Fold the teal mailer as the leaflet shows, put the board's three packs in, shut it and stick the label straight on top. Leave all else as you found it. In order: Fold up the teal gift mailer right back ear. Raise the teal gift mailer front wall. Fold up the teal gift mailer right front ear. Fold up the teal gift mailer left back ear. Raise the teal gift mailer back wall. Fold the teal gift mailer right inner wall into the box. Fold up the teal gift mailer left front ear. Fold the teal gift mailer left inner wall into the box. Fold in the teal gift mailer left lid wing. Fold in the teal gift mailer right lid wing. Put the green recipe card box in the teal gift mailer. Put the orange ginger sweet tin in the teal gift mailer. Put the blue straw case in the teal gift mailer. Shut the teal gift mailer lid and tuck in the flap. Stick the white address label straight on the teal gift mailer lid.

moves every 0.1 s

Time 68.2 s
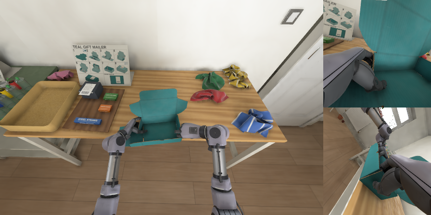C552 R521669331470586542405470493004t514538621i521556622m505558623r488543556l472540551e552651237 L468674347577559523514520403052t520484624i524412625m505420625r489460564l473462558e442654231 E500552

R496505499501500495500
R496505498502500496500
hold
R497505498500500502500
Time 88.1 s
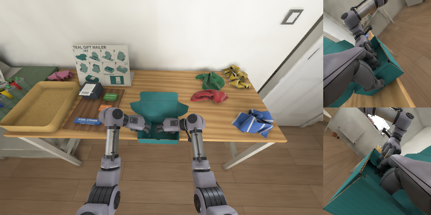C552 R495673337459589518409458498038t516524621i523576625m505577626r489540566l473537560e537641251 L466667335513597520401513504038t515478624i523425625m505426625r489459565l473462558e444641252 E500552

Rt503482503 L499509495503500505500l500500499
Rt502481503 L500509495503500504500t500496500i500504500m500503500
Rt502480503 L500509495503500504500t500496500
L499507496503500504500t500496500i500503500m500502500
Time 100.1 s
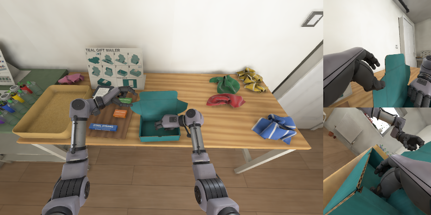C552 R494673341458589517409458497041t515521622i523576625m505577626r489540566l473537560e537636257 L455624358581556514468563429045t515483625i523423626m505423625r489460566l473462559e417633257 E500552

Rt502483500
Rt502484500
hold
Rt503484501
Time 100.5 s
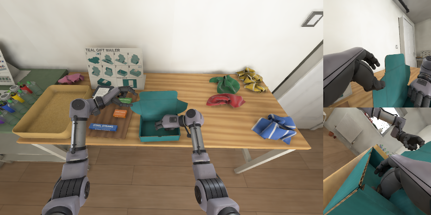C552 R494673341458589517409458497041t515520620i523576625m505577626r489540566l473537560e538636257 L455624358581556514468563429045t515483625i523423626m505423625r489460566l473462559e417633257 E500552

L502501499
L509502500
Rt503485502 L518503501501500500500
L527503502502500500500
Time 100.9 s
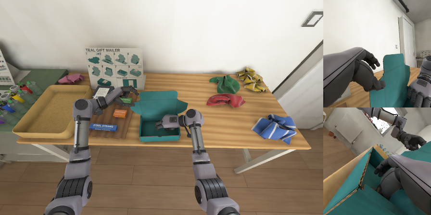C552 R494673341458589517409458497042t516520620i523576625m505577626r489540566l473537560e538636257 L458624359581556514468563429045t515483625i523423626m505423625r489460566l473462559e420634258 E500552

L531503502505500499500
L523501500513500498500
Rt503485502 L513499498521500498500
Rt503485502 L505500494526502499500
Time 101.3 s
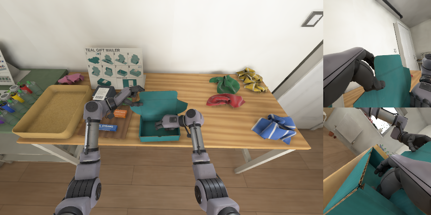C552 R494673342458589517409458497042t516520620i523576625m505577626r489540566l473537560e538636257 L469624360583551524470576442045t515483625i523423626m505423625r489460566l473462559e426636257 E500552

Rt503486502 L503502491530504499500
L502505488531506500500
L503507487531507502500
Rt503487502 L504508487531506503500t498500499
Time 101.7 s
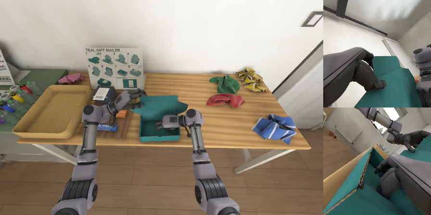C552 R494673342458589517409458497042t516520620i523576625m505577626r489540566l473537560e538636257 L470624356585538537466593484046t518483625i523421626m505423625r489460566l473462559e423636256 E500552

L504509487532506502500t496500499i500503499
Rt503488502 L505512488532506501500t495501499
L505515490531504501500t494501500
Rt503488502 L505520492526501502500t493503500i500504499
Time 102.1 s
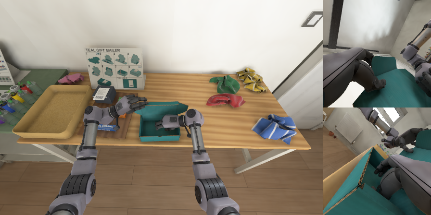C552 R494673342458589517409458497041t516521620i523576625m505577626r489540566l473537560e538636257 L471628352587520546464589529042t519480623i523421625m505423625r489460566l473462559e422632260 E500552

Rt503489502 L505526495520499502500t492505501i500504500
L506530501510495502500t492508501i500505500
Rt503490503 L507529507500491502500t493510501
L506526512494488502500t495510501i499507500
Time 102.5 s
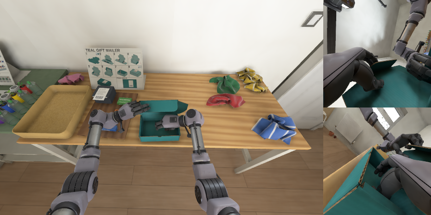C552 R495673342458589517409458497040t516522620i523576625m505577626r489540566l473537560e538636257 L473637353583513555461583540044t512480624i523421625m505422625r489460566l473462559e424632261 E500552

Rt503490503 L505521514493488502500t497509501i499507500m500502500
L503514510495492502500t499507500
Rt503488502 L501508504t501506500m500503500
Rt503487503 Li500498500
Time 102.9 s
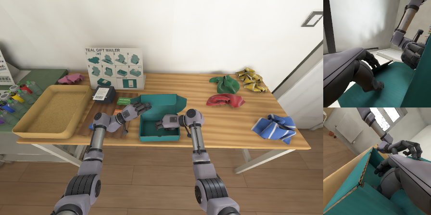C552 R495673342458589517409458497039t516523621i523576625m505577626r489540566l473537560e538636257 L474642358576517563456584530045t511483624i523427625m505420626r489460566l473462559e426634259 E500552

Rt503486503 L500502497500501501500t502506500i500496500
L497495490502506501500m500505499
Rt503485503 L494487485505511500500t502504500m500505499
Rt503483503 L490478486506512500500t502494500i500503500m500504499
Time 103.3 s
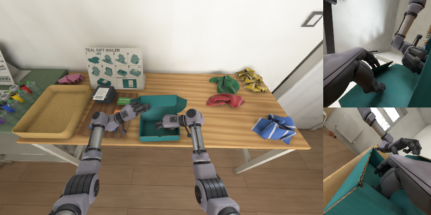C552 R495673342458589517409458497039t516523622i523576625m505577626r489540566l473537560e538636257 L473639355580515558458583537051t514489624i523423625m505422625r489460566l473462559e424633260 E500552

Rt502483503 L486475488505511500500t502489499i500505499m500504499r500500498l500500499
Rt502482502 L478477489501509500500t501488499r500500497l500500498
Rt502481502 L471482490497506500500t500500501i500498500m500499500r500500501l500500501
Rt501480502 L464486492493503500500t500504501i500495501
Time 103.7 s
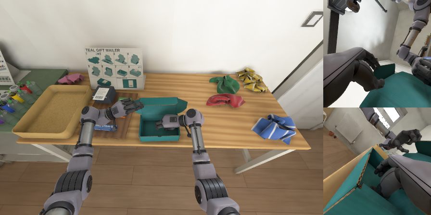C552 R495672342458589517409458497039t516523623i523576625m505577626r489540566l473537560e538636257 L464629350587513548463582544038t515479624i523427625m505424625r489460564l473462558e418629261 E500552

Rt501479501 L463489494489501500500
Rt501479501 L469494498481498503500i500499500
R500512496t501478501 L479500504472496507500
Rt501478501 L486503508466495509500
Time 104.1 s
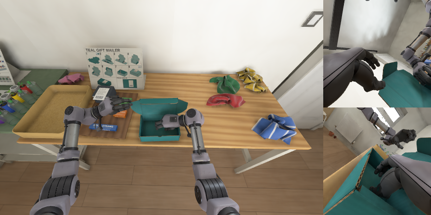C552 R494672342458589517409458497040t516521624i523576625m505577626r489540566l473537560e538636257 L452626349586526544460588525045t515483625i523423625m505423625r489460566l473462560e409630257 E500552

Rt501477500 L489504513463493510500
Rt500476500 L492509517463489510500
L496514521464486509500
Rt499476500 L499519525464483509500
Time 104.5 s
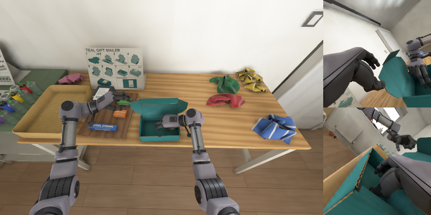C552 R494672342458589517409458497041t516521623i523576625m505577626r489540566l473537560e537636257 L446631357573562528448577464045t515483625i523423625m505423625r489460566l473462560e410630258 E500552

L501521526466482508500
L502518522473485507500
Rt499476500 L501514516480489506500
L501508508489494504500
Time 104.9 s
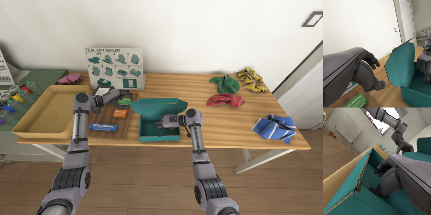C552 R494672342458589517409458497042t516520623i523576625m505577626r489540566l473537560e537636257 L446639366561578513454549426045t515483625i523423625m505423625r489460566l473462560e419626265 E500552

hold
Rt499477500
hold
Rt500478500
hold
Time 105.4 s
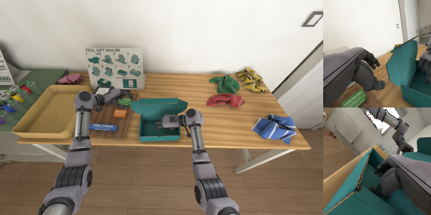C552 R494672341458589517409458497042t516520622i523576625m505577626r489540566l473537560e537636257 L446640367560579512454546424045t515483625i523423625m505423625r489460566l473462560e420626265 E500552

hold
Rt500479500
hold
Rt500480500
Rt500481501
Rt500482501
Rt500483501
Rt500484501
Rt501485501
hold
Rt501485501
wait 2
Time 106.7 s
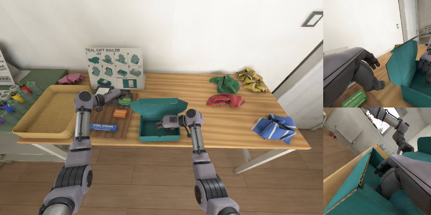C552 R494673341458589516409458497041t515520620i523576625m505577626r489540566l473537560e538636257 L446640367560579512454546424045t515483625i523423625m505423625r489460566l473462560e420626265 E500552

hold
Rt502485502
Rt502486502
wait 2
Rt502486502
hold
Rt503487502
hold
Rt503487502
Rt503488502 L505503501
L513506504
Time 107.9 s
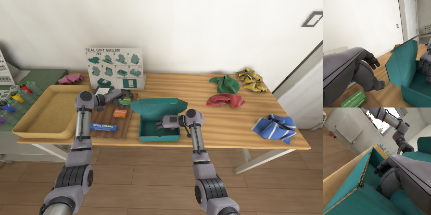C552 R495673342458589517409458497041t516521620i523576625m505577626r489540566l473537560e538636257 L448640367560579512454546424045t515483625i523423625m505423625r489460566l473462560e421626266 E500552

L521508504499500500500
Rt503489503 L525510502498500500500
L521510492494500500500
L513508479488500500500
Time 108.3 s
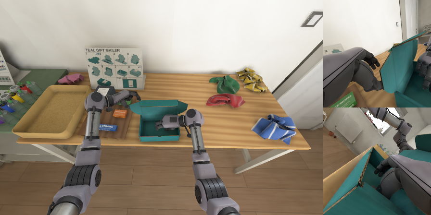C552 R495673342458589517409458497039t516523621i523576625m505577626r489540566l473537560e538636257 L457644366560580506454541421045t515483625i523423625m505423625r489460566l473462560e427627266 E500552

L510507473482500500500
L515508474477500499500
Rt502486503 L519507481479500499500
L519505488484500499500
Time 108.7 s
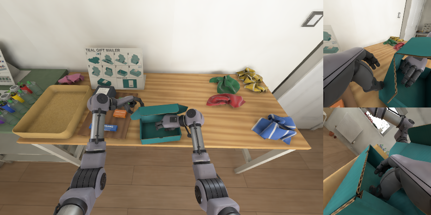C552 R495673341458589516409458497039t518522622i523576625m505577626r489540566l473537560e538636257 L463646356561578483454517413045t511484624i523423625m505423625r489460566l473462560e431629265 E500552

Rt499485503 L515503493490500500500t505501500
Rt499485503
Rt499484503 L505501498499500499500t507497500
Rt499484502 L503501498t508496500
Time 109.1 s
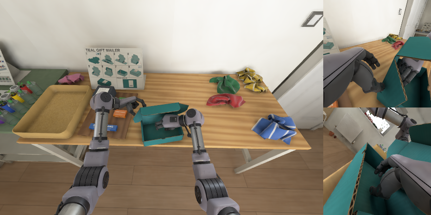C552 R495672342458589517409458497040t516522623i523576625m505577626r489540566l473537560e538636257 L465646355561577478454511412049t511487624i523423625m505423625r489460566l473462560e434628266 E500552

Rt500483502 Lt508495500
Rt500482502 Lt506496500i500501500
L505501499t502494500i500504500m500504500
Rt501482501 L508501499t501492500i499508500m500507500
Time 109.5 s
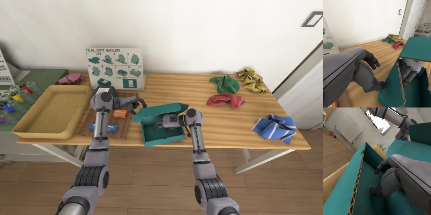C552 R495672342458589517409458497041t515521624i523576625m505577626r489540566l473537560e538636257 L466646355561576478454512412043t513483624i523426625m505425625r489460566l473462560e434628266 E500552

Rt501481501 L513501499t501490500i499510500m500510500
L516501499t502490500i500505500m500504500
Rt501481501 L516502500t503501500i500504500m500504500
R501513495499500501500t501481500 L517503501t505496500i500501500m500501500
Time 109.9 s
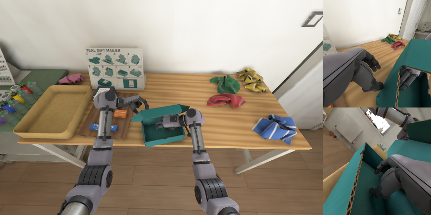C552 R495672342459589517409458497043t515519624i523576625m505577626r489540566l473537560e538636257 L469646356560577478454511412037t509484625i522433625m505431625r489460566l473462560e437627267 E500552

Rt501481500 L517504502t506488498i500503499m500503499r500500498l500500498
L516503502t507485499
L514503503r500500497l500500498
Rt502488501 L512504503
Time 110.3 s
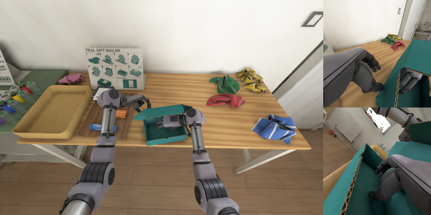C552 R495671342460590518408460497052t513510624i523576625m505577626r489540566l473537560e537637257 L473645358560577477453511412036t508486624i522436624m505434624r489459564l473462558e439625268 E500552

Rt503491501 L510504503l500500499
Rt504494501 L509504502
Rt505496501 L509504500
Rt505498501
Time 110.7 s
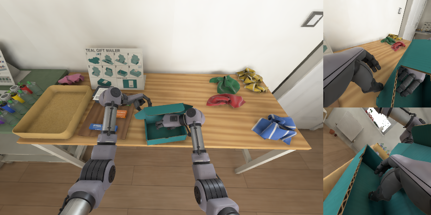C552 R496671342461590518408461497053t513509624i523576625m505577626r489540566l473537560e537637257 L474645360560577477453511412036t508486624i522436624m505434624r489460563l473462557e440623270 E500552

Rt506500501 L508504498
Rt506501501
Rt507502501
Rt507501501
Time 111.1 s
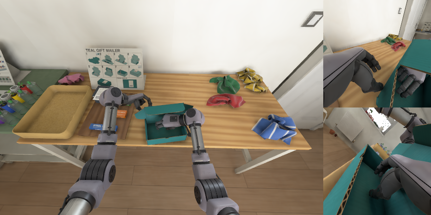C552 R495672342460590518408460497046t514516625i523576625m505577626r489540566l473537560e537637257 L474645360560577478453511412035t508485624i522436624m505434624r489460563l473462557e440623270 E500552

hold
L506504497
Rt506495500 L506504496t507489500i500497501m500497501
Rt505493500 L505504495t507494500i501492501m500493501r500500502l500500501
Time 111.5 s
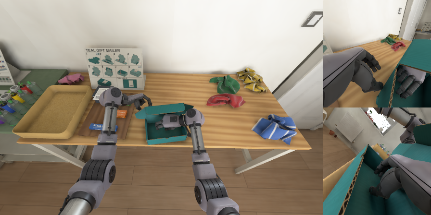C552 R495672342459590517409459497040t517522624i523576625m505577626r489540566l473537560e538637257 L475645360560577478453511412034t509483624i522434625m505433624r489460563l473462557e440623270 E500552

Rt504491501 L503503494t507499500i501489501m500490501r500500503l500500502
Rt502488502 L501502493t506501500i501490500m500492500
Rt501486502 L499502493t507502500m500495500
Rt500485502 L497501494t508503501i500498500
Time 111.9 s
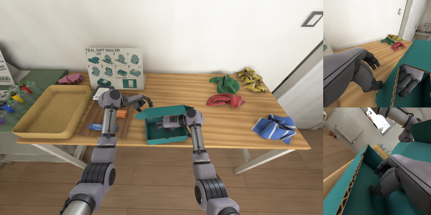C552 R495672342459589517409458497038t519524623i523576625m505577626r489540566l473537560e538637257 L474646358561576478454512412042t511480623i523423625m505424625r489460566l473462559e440625268 E500552

Rt499484502 L495500494t509504501
R499511496t499482501 L492501494t508505501
Rt498481501 L486502495t506507501
Rt497480501 L479503497t504509501
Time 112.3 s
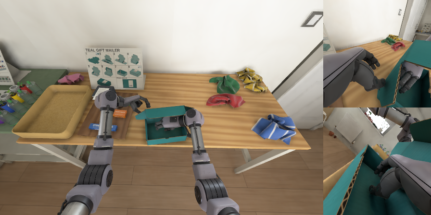C552 R495672341458589517409458497039t518523623i523576625m505577626r489540566l473537560e537637257 L469646357561576479454512412041t519479624i523423625m505423625r489460566l473462559e437627267 E500552

Rt497479501 L470503497t502509501
Rt497479501 L464503495t500508501
Rt496478501 L465502494t498505500
Rt496477501 L473501494t496500500
